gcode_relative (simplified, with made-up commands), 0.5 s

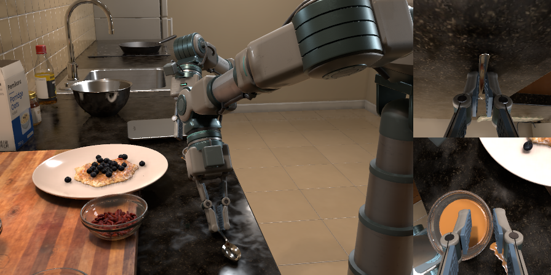R 487 -120 85, 16 58 -80, 85 -49 -19, 25. L 481 180 19, -4 58 -81, -100 -6 0, 6. Base. Camera 635 797 401, -20 -92 -33, -98 21 0

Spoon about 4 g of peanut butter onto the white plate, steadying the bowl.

T1 G91 G1 X0.9 Y-3.5 Z-15.6
T2 G91 G1 X10.8 Y-7.5 Z30.2 A-1.5 B-0.5 C10.1 S0.0
